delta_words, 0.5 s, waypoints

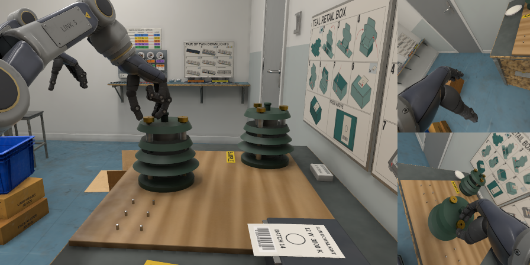R -118 127 683, 0 100 -1, 84 1 54, 25, tips 16 27 124, 23 67 125, 6 67 125, -10 42 61, -21 39 56. L -456 97 1050, 0 100 0, -70 0 -72, 96, tips 15 12 123, 21 -106 124, 4 -106 125, -13 -107 122, -28 -104 102. Base. Camera 321, 0 25 97, 100 0 0

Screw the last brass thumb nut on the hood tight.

R right 1 down 1 near 2 ccw 59 open 1t499499500i500500501m500500501r500499505l500500503 L right 0 tipaway 0 B500500500
